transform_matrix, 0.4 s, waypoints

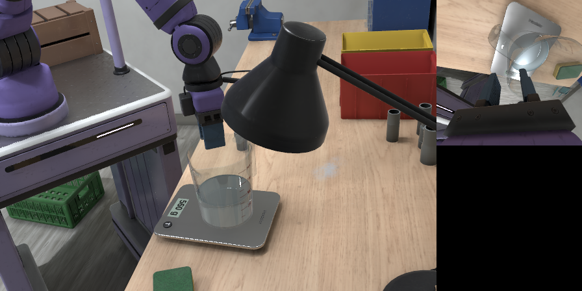R 753 171 161, 7 -2 -100, 94 -33 8, 38. Camera 1494 -215 623, -76 41 -50, 53 84 -12
matrix: 0.328 0.942 0.073 0.753 0.945 -0.327 -0.024 0.171 0.001 0.077 -0.997 0.161; gripper: 0.038

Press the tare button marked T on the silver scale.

matrix: 0.343 0.935 0.088 0.748 0.935 -0.349 0.067 0.125 0.094 0.060 -0.994 0.192; gripper: 0.003
